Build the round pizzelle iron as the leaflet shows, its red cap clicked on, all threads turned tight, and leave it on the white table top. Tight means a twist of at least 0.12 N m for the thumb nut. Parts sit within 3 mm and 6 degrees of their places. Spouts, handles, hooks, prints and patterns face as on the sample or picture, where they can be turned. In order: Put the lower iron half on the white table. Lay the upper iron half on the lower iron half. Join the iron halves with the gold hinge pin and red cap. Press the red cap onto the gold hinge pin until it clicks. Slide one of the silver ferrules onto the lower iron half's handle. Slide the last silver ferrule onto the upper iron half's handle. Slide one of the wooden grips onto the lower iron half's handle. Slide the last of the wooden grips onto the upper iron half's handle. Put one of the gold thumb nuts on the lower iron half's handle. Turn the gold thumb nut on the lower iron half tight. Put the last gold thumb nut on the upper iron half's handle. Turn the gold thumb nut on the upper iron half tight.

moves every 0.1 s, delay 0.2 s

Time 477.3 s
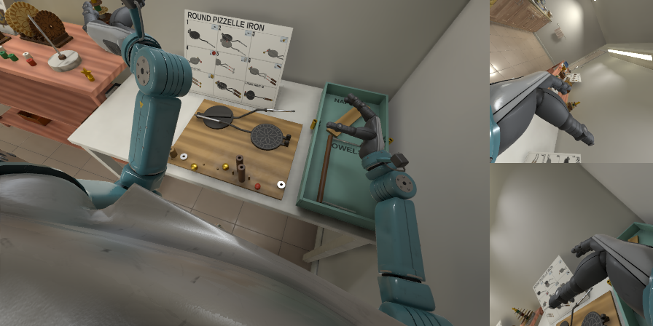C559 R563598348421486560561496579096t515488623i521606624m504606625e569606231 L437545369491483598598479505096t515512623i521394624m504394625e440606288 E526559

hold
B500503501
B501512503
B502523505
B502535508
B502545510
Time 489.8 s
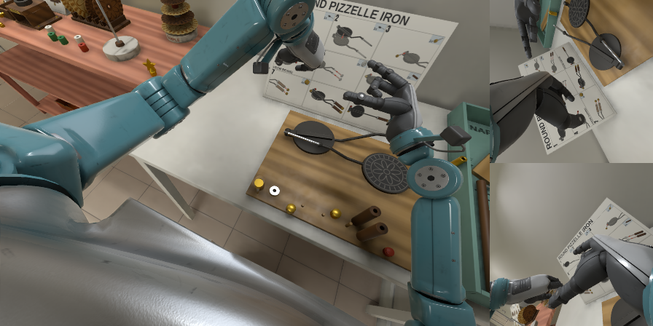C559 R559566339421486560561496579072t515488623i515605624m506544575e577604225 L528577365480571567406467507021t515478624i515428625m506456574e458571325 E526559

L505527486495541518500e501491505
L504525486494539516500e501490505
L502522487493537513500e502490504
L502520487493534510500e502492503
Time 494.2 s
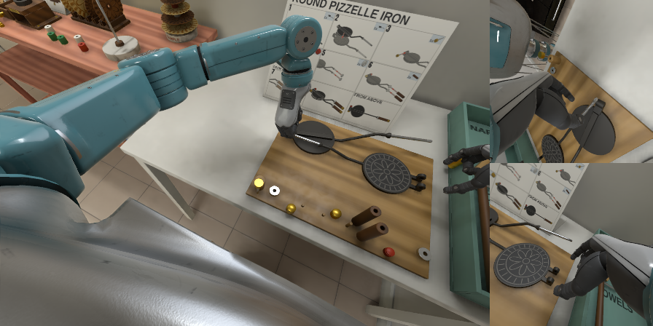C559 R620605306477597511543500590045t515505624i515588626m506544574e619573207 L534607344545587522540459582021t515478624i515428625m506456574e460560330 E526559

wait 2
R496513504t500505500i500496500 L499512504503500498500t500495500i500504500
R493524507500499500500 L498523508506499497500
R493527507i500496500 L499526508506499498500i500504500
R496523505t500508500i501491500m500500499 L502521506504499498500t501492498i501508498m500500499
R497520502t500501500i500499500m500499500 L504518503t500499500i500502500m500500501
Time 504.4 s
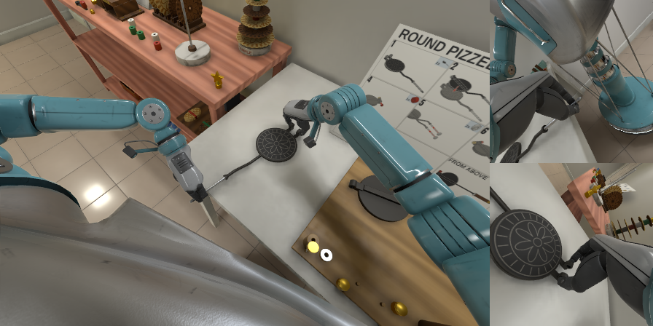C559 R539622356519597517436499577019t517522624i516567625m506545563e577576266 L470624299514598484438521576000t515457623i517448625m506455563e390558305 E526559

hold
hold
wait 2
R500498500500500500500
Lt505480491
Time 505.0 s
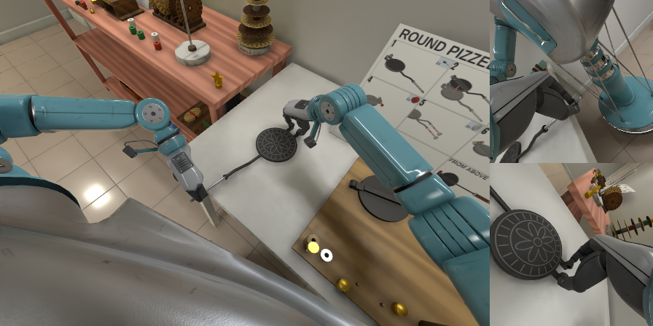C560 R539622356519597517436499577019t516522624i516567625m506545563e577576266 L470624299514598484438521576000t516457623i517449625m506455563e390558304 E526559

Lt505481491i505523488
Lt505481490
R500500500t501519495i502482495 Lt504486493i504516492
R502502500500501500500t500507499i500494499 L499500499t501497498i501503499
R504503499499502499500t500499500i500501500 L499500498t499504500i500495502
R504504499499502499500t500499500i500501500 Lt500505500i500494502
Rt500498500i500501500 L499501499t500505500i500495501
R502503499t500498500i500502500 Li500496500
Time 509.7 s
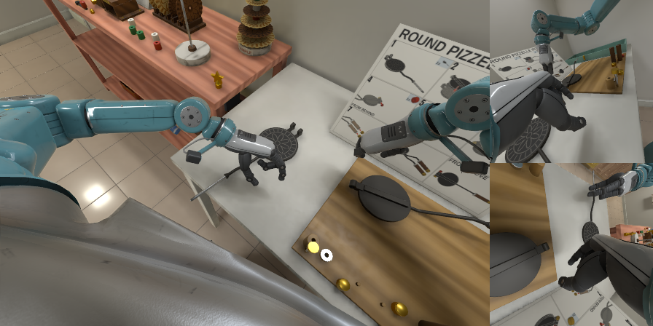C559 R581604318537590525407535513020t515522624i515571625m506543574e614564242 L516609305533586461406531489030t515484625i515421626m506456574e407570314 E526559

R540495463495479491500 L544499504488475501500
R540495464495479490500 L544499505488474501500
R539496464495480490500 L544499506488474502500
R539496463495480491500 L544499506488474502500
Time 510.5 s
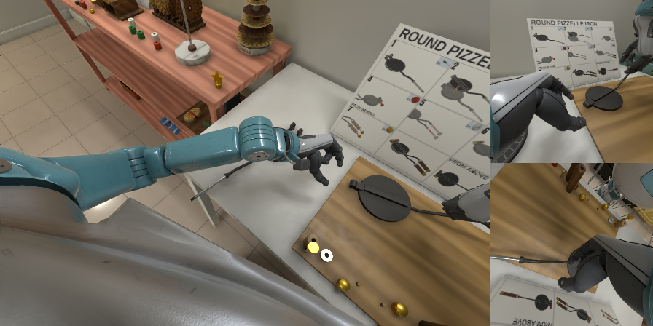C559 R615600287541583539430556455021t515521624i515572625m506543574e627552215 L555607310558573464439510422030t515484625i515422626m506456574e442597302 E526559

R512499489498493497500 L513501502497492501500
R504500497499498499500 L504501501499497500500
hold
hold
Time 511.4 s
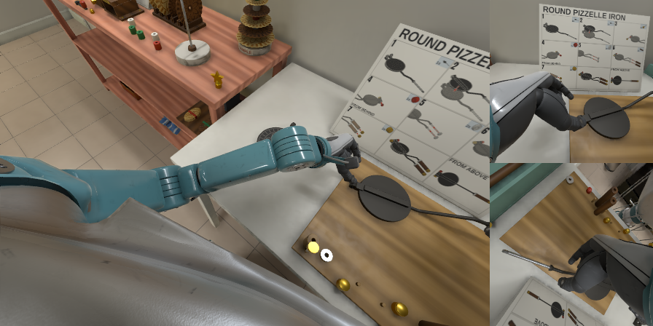C559 R625599278540581543445559441021t515521624i515572625m506543574e628549206 L566607311564570470458500409030t515484625i515422626m506456574e457601294 E526559

R509527506 L509529497500501501500t500499500i500501500
R507522505500501500500t500501500i500499500 L508524498t501493499i501507499m500500499
R506518505t501509498i501491498m500500499 L506520498t500498500i500502500m499500500
R505516505t500499500i499500500m500500501 L504517498t500493499i500507499m500500499
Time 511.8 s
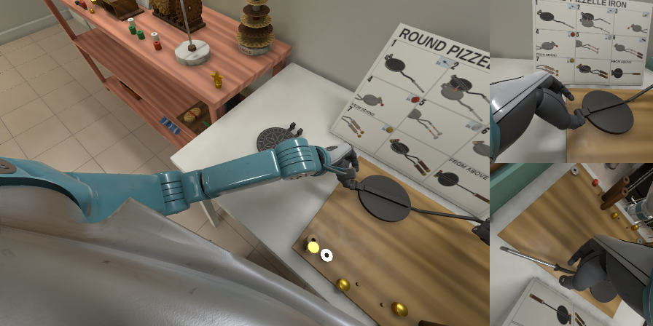C559 R628608280540581542444559441015t515526624i515569625m506543574e627552207 L570618310563571469456500410023t515480624i516426625m506456574e458602291 E526559

R503510503t501508498i501492498m500500499 L502511498t499501500i499499500m500500501
Rt499497501i499502501m500500501 Lt500502500
Rt500504499i501496499m500500499
Rt499496501i499504501m500500501 L500501500t499504500
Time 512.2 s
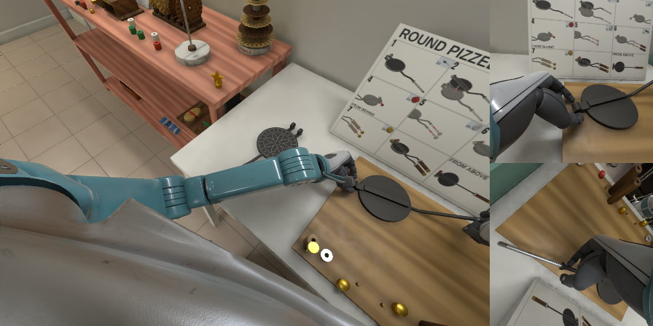C559 R630613281541581542444558442007t516531623i516563624m506543573e627554209 L571622309564571469456500410017t516476624i515430625m506457574e459603289 E526559

Li500498500
Lt499503501
hold
Li500499501
Lt498502500
Rt500504500i500497500 Lt499495500i500505500
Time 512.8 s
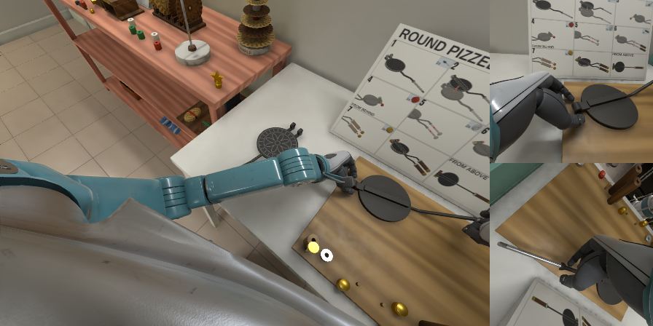C559 R630613281541581542444559442012t515527624i515567625m506543574e627554209 L571622309564571469457500410022t516479625i515427625m506456575e459603289 E526559

Lt499494500i500506500
Rt500504500i500496500 Li499507500
Rt500503500i500496500 Lt499494500i500506500
Rt500503500i500496500 Lt499494499i500507499
Rt500503500i501496500 Lt499494499i500508499
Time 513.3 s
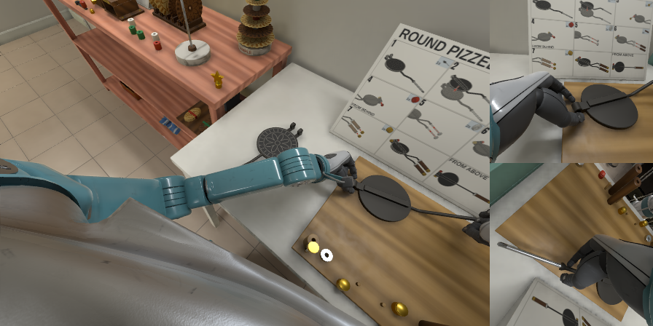C559 R630613281541581542444559442008t515531624i515564625m506543574e627554209 L571622309564571469457500410016t516475625i515431626m506456574e459603289 E526559

Rt500503500i501496500 Li500506500
Rt500503500i501496500 Lt499501500i500505500
Rt500503500i500496500 Li501505500
Rt500504500i500496500 Lt500495499i501506498m500500499
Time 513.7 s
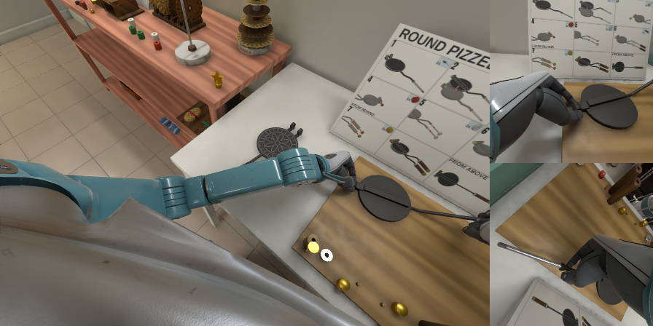C559 R630613281541581542444559442002t515534624i516559625m506543574e627554209 L571622309564571469457500410007t516470624i515439626m506456575e459603289 E526559

Ri500496500 Lt501484495i503514494m500500497
Rt500504500i501496500 Lt502475491i504521490
Rt500502499i500498499 Lt501477492i503519492m500500497
Rt501509497i502492496m500500498 Lt500481494i502516494m500500497
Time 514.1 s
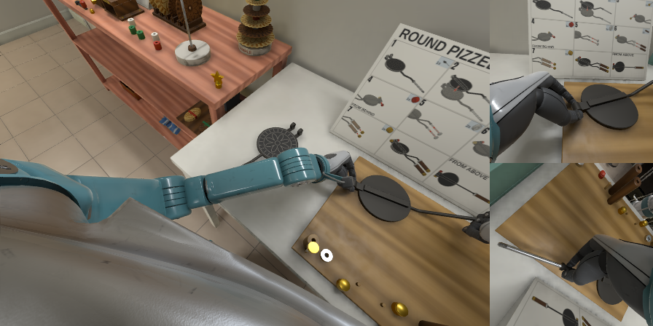C559 R630613281541581542444559442000t515538624i516554625m506543574e627554209 L571622309563571469457500410004t517469624i516443625m506456573e459603289 E526559

Rt501513495i502487494m500500497 Lt499489497i501508497m500500497
Ri502488495m500500497 Lm500500497
R500499501m500500497 L500499500t500487496i502511496m500500497
R500497501t501511495i502488495m500500497 L500498500t500484495i502514495m500500497
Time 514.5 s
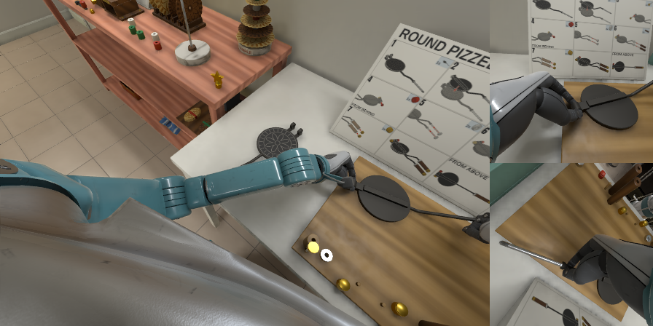C559 R630613281541581542444559442000t515541623i517552624m506543572e627554209 L571622309564571469457500410003t516468624i516443625m506456570e458603289 E526559

R500494500m500500497 L500495500t500490497i501509497m500500497
R500491500t502513495i503486494m500500497 L500491500m500500497
R500491500t502515494i503483493m500500497 L500490500t501487496i502512496m500500497
Rt503517493i503481491m500500497 L500493500t502485495i503515494m500499498
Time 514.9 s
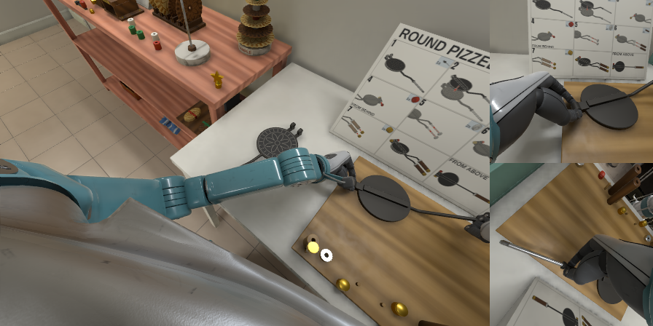C560 R629612281540581542444558441000t515542623i517552624m506543569e627554209 L571622309563571469457500410003t515468624i516442625m506456566e458603289 E526559

R500497499t503519492i502479489m500500497 L499495501t502482494i503517493
Rt503519491i503478489 Lt502480493i503520492
Rm500501498 L500497500500501499500t503478492i504521491
Rt504519491 Lt503477491i504522490
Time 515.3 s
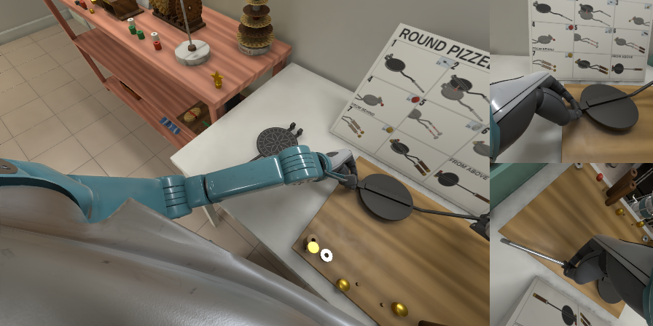C560 R630610281541581542444559442000t514544622i517551624m507544565e627553208 L571620309563571469457500410003t516467624i516443625m506455563e459603290 E526559

R499499500m500501499
hold
hold
R497494500500501500500 L498493501500501500500e498496507
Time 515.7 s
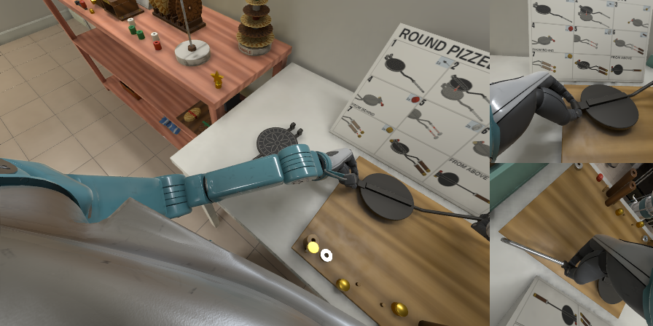C560 R630610281541581542444559442000t513544622i517551625m507545563e627553208 L571620309564571469456500410002t516466624i517443625m506455563e459603290 E526559

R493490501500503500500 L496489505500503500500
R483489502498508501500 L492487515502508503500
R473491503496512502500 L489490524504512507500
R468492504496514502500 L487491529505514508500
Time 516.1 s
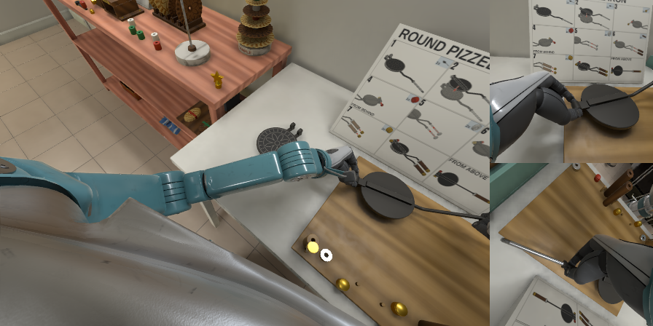C559 R628608281542581541442558443000t513544622i517551625m507545563e627553210 L570617311562571468454500411002t517466624i518443625m506455563e457600296 E526559

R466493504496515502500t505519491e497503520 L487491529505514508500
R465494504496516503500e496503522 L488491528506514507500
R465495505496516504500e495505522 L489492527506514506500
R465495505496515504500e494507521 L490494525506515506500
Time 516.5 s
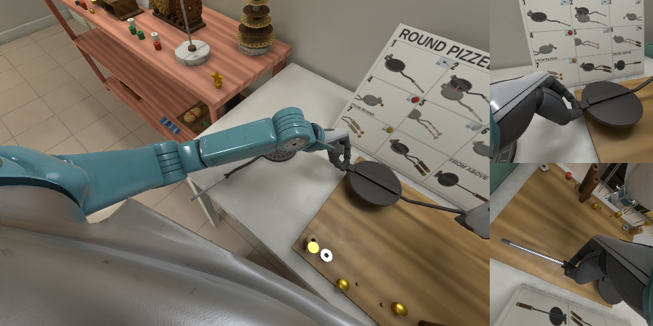C560 R617605282546584529431554452000t513544622i517551625m507545563e626554216 L565615321548579463440500420002t517466624i518443625m506455563e455593307 E526559

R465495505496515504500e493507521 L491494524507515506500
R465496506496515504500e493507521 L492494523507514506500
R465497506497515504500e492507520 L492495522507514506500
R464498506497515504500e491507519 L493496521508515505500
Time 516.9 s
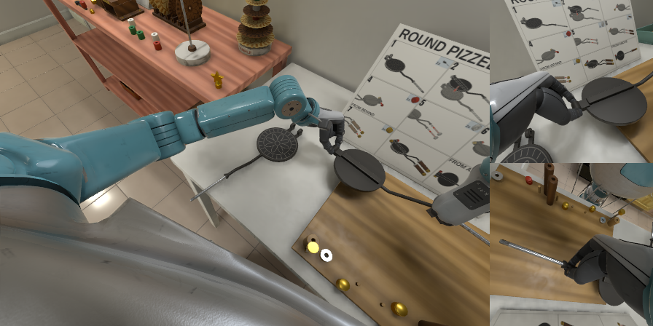C560 R602603283547587513419548466000t513544622i517551625m507545563e624557224 L560613332533587462424500435002t517466624i518443625m506455563e455583317 E526559

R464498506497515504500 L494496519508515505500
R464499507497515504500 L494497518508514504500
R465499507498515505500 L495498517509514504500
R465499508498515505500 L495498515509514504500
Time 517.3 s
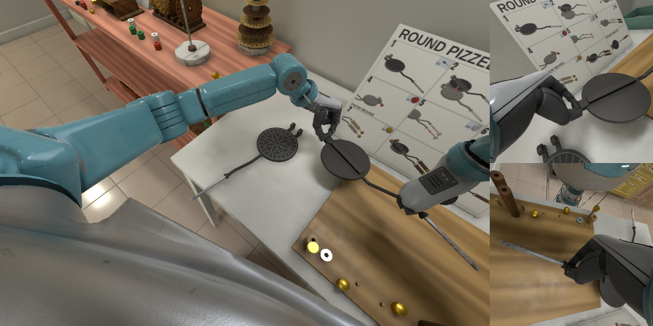C560 R588603285543590499411543482000t513544622i517551625m507545563e620560232 L556612342518593467412500452002t517466624i518443625m506455563e458575322 E526559

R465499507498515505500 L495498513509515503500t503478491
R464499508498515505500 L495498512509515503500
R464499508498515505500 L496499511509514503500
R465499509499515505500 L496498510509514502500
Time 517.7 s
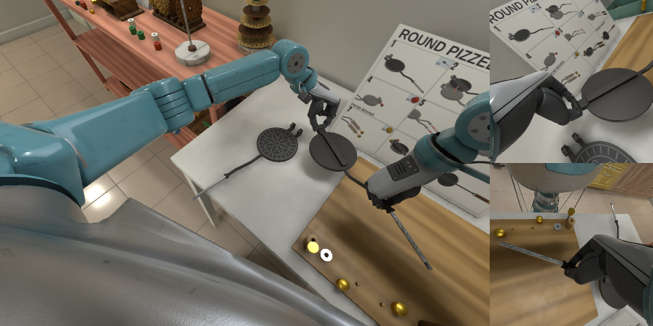C560 R572603287536592487407536501000t513544622i517551625m507545563e616563239 L553612350508597476404501471002t517466624i518443625m506455563e462570324 E526559

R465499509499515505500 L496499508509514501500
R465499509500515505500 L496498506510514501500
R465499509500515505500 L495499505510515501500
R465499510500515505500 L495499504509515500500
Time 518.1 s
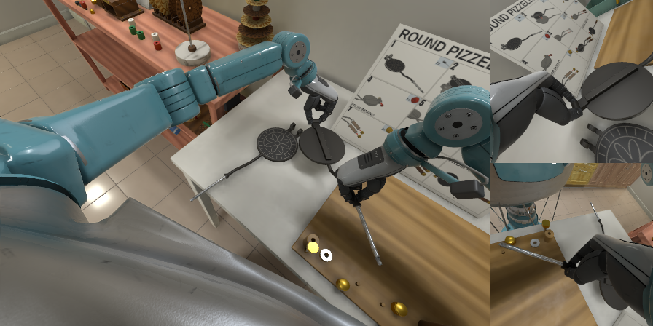C560 R557603290526594477407530521000t513544622i517551625m507545563e610567245 L551612355502599488400501491002t518466624i518443625m506455563e465567325 E526559

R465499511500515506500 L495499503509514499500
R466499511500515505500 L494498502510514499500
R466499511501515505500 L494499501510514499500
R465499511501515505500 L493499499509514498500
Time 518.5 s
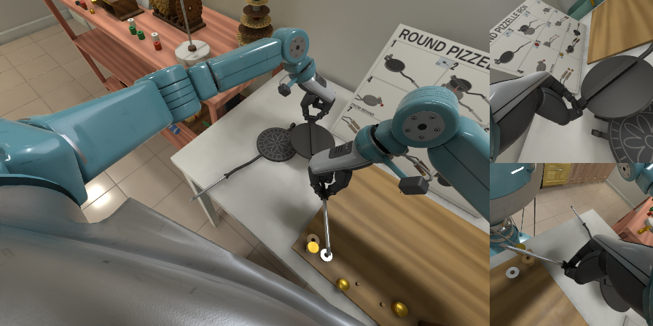C560 R541603294513595472412524540000t513544622i517551625m507545563e604571250 L550612358501600502401501512002t518466624i519443625m506455563e465565326 E526559

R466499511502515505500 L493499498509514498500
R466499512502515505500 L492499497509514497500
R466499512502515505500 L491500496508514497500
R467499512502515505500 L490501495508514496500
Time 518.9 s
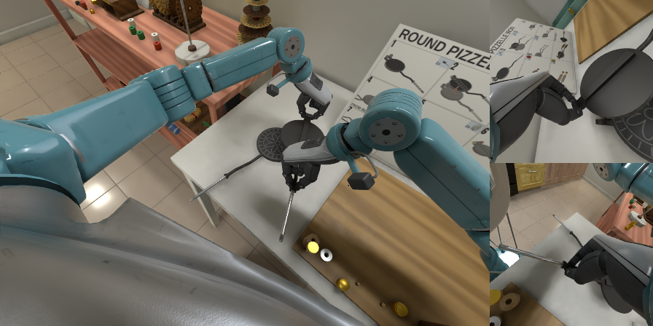C560 R524603299499596472423517561000t513544622i517551625m507545563e595576255 L547612359506598517406500534002t518466624i519443625m506455563e461566326 E526559

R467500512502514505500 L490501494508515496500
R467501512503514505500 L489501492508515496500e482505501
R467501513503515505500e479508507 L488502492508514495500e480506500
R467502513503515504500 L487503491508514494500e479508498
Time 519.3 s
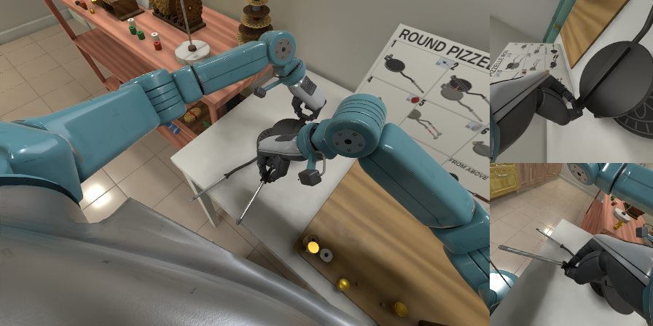C560 R511603303488596474434512574000t513544622i517551625m507545563e588579257 L544612358515596525414501551002t518466624i519443625m506455563e457568326 E526559

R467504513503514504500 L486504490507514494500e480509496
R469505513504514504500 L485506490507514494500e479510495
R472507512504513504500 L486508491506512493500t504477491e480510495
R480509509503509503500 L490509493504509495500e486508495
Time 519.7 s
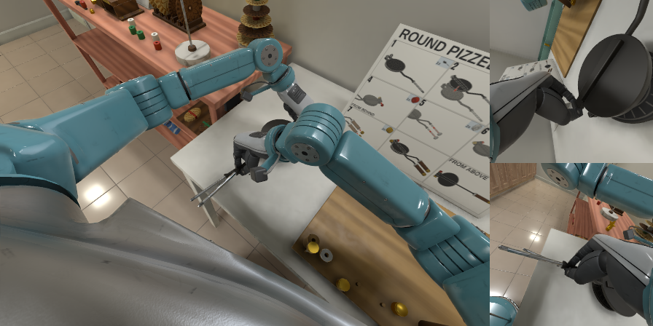C560 R496605308477596481451505587000t513544622i517551625m507545563e578582260 L540613355529591531427500568002t518466624i519443625m506455563e449571326 E526559

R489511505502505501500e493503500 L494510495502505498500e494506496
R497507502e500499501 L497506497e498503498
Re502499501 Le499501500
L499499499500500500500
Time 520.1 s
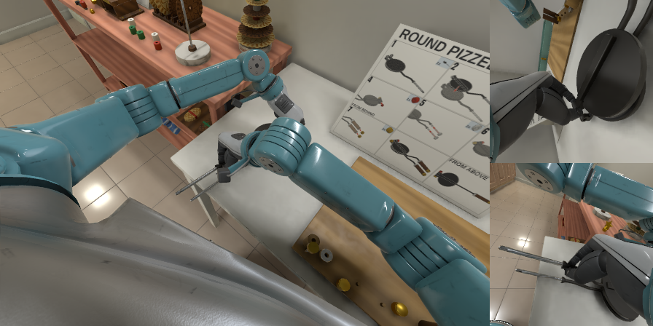C560 R487608312471595488463500593000t513545622i517551625m507545563e570585260 L536617353539587532437500577002t518466624i519443625m506455563e444574324 E526559

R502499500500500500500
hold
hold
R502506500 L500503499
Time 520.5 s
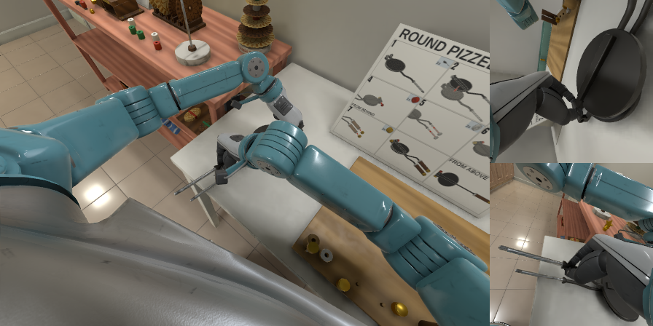C560 R486609312471595489463500593000t513545622i517551625m507545563e570585260 L536618353539587531437500578002t518466624i519443625m506455563e443575323 E526559

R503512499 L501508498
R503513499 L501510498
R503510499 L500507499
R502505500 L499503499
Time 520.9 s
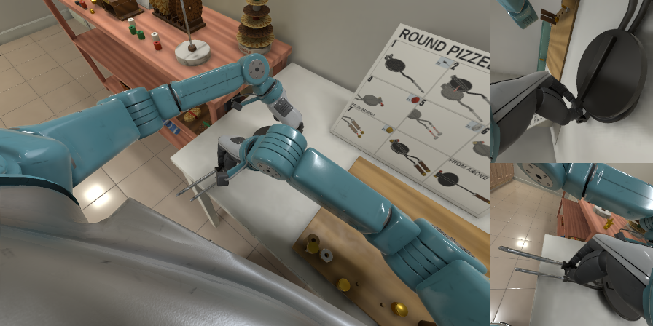C560 R486612312471595489464500593000t512545622i517551625m507545563e571586259 L537620352539587531437500578002t518466624i519443625m506455563e444575323 E526559

hold
hold
L499502499t503482494i501517493
Lt501494498i500505498
L499501499t500501500i500499500
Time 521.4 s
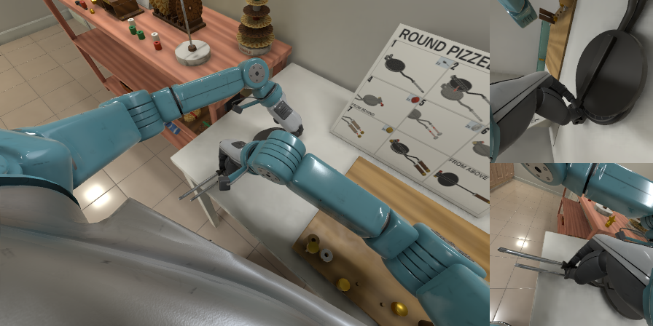C559 R487614312471595489463500593000t512545622i517551625m507545563e571587258 L537622352540586531437501578003t519467624i520444625m506455563e444576323 E526559

L499500499i499499500
L499498499t500501500i500498500
L499496499t500501500i500498500
L498491499t500505500i500494500m500501502
L498485499t499511500i499486500m500501505
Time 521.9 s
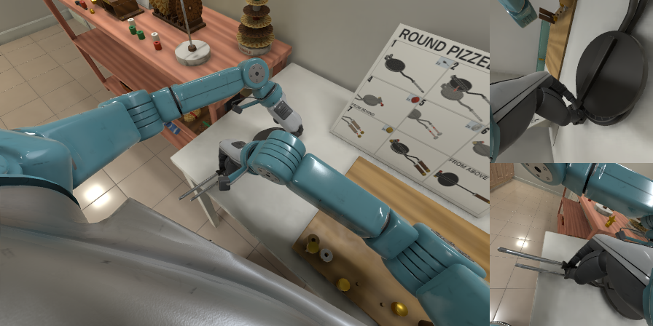C559 R487614312471595489463500593000t512545622i517551625m507545563e571587258 L537621352539587531437500578008t518470624i519440625m506455563e444576323 E526559

L497480498t498511500i497485500m500502507
L497480498t498506500i497491500m500501507
L498484498i498498500m500500506
L499491499i499501500
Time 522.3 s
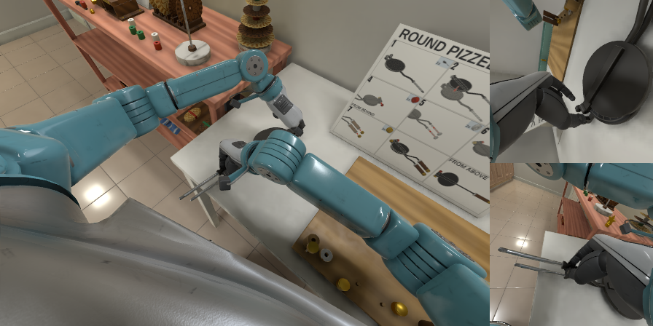C559 R487614312471595489463500593000t512545622i517551625m507545563e571587258 L536615351539586532437500577024t517480624i517426625m506457569e442575324 E526559

L500496500t499499500
hold
hold
hold
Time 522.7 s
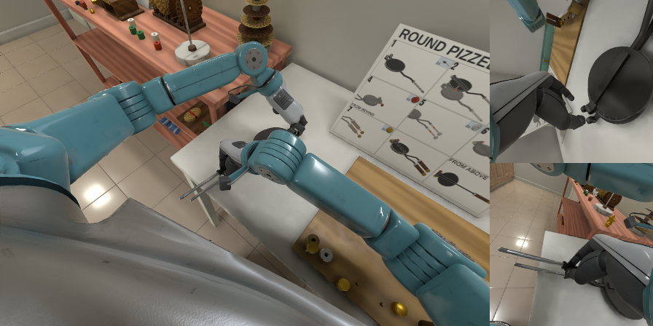C559 R487614312471595489463500593000t512545622i517551625m507545563e571587258 L535612351539587532437500577024t515481624i515426625m506457574e441573325 E526559

R503500502
R505499504
R507499506
R507499506
R506499505i504478489
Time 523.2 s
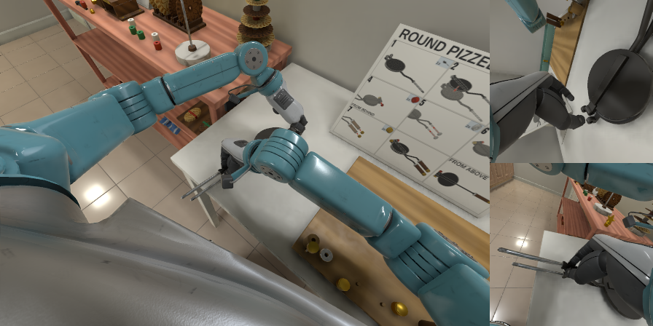C559 R488614313471595489463500593000t512545622i517551624m507545563e572587258 L535611351539587532437500577024t515480624i515426625m506457574e441573325 E526559

R505499505
R504500504
hold
hold
